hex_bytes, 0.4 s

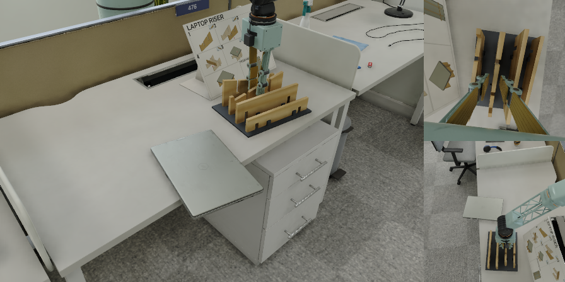R 166 628 1157, 0 100 1, 54 1 -84, 34. Camera 718, 0 61 79, 100 0 0

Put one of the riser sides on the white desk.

805808927800800800CEF
